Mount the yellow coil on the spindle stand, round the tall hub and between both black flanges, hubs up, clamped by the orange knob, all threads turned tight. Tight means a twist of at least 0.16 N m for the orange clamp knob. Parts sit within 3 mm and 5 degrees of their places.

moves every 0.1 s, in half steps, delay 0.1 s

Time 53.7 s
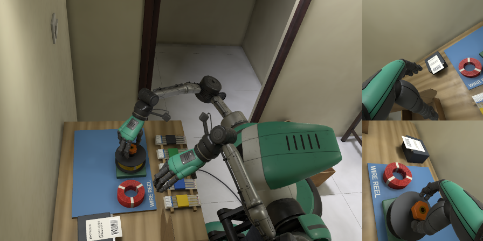C543 R487756471500600500444500417058t515511624i524584626m507583625r490541566l478539560e563728541 L525709405501600500596499527096t515512623i521394624m504394625r487393622l472396602e587689339

hold
hold
R500500500500484500500t500503500i499497500m500497500
R502500500500470500500t500509500i499492500m500492500
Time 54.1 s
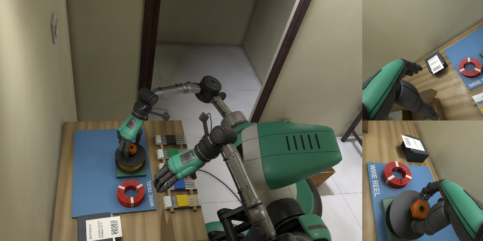C543 R487756471500600500444500417058t515511624i524583626m507583625r490541566l478539560e563728541 L525709405501600500596499527096t515512623i521394624m504394625r487393622l472396602e587689339

R502500498500464500500t500512500i500488500m500488500
R502498500500470500500t500511500i500488500m500488500
R500498500500482500500t500510500i500487500m500488500
Rt499500500i500496500m500498500
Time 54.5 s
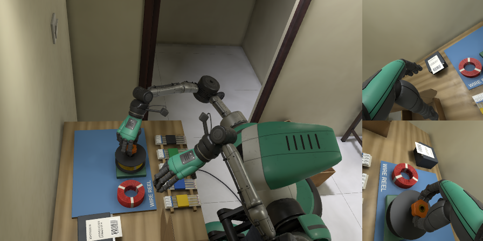C543 R487756471500600500464500407035t516520625i524571626m507571626r490541566l478539560e561727539 L525709405501600500596499527096t515512623i521394624m504394625r487393622l472396602e587689339

Rt500515496i499493497m499495497r500500499l501500499
Rt502532489i498487495m499488494r500500497l501500497
Rt503542483i497481493m499483492
Rt503540484r500500497l500500497
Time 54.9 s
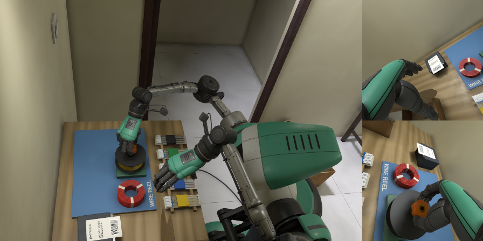C543 R487757471500600500465500406032t516522624i524569625m506569625r490541564l479539558e560726539 L525709405501600500596499527096t515512623i521394624m504394625r487393622l472396602e587689339

Rt503541483i497478493m499480492r500500497
R500498498500506500500l501500498
R498500500500536500500m500480492r500500497l501501498
R496502500500570502500
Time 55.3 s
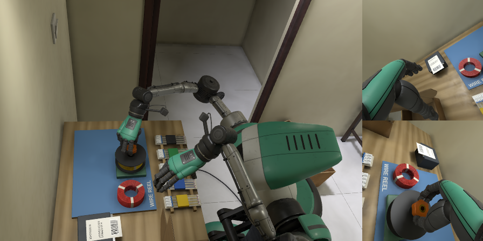C543 R487757471501600500462501407031t515522624i524568625m505569625r490540561l479539555e560726539 L525709405501600500596499527096t515512623i521394624m504394625r487393622l472396602e587689339

R496502500500592502500i497480493r500501497l500500498
R494504502500590502500
R492504504500562502500t514541483m498478491l500500498
R490502506500530502500t520541484i496484495m498477491r499501498
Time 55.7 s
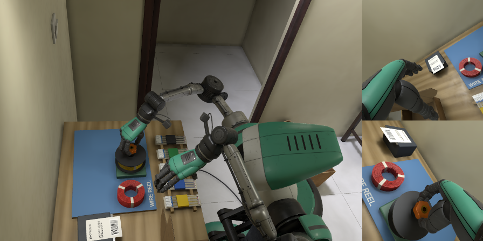C543 R488757470500600500420500440029t501523623i525565624m508571625r491541558l479540553e565728542 L526708404500600500596500527096t515512623i521394624m504394625r487393622l472396602e588689339

Rt524541483l500501499
Rt526542483r499501499
Rt527542482i496483494m496477490r500502499l500501499
Rt514523495i498491497m497488496r500501500
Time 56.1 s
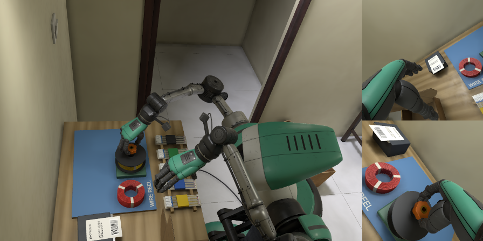C543 R487757470500600499417499444030t502523623i524565625m510571625r490542556l478541551e565728542 L526708404501600500596500527096t515512623i521394624m504394625r487393622l472396602e587689339

Rt498500500i500499500m500499500r500499500l500499500
Rt496499499i500499500m501502500l500499501
Rt496499499i499500500m501503500
Rt498499499i500501499m501503500
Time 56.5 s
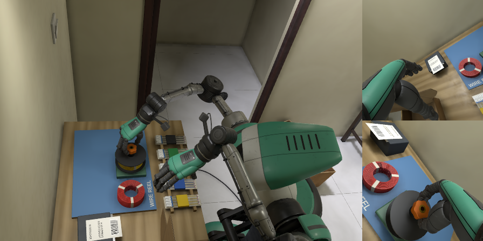C543 R487757471500600500416500446033t503521623i525567625m509571625r490542556l478540551e565728542 L525709405501600500596499527096t515512623i521394624m504394625r487393622l472396602e587689339

Rt499498499i500502499m501503500
Rt505493501i500509500m499508500r500499502l501500502
Rt509489501i500516500m498512500r500499506l501499505
R502492500t510496501i499508500m497506500r500500505
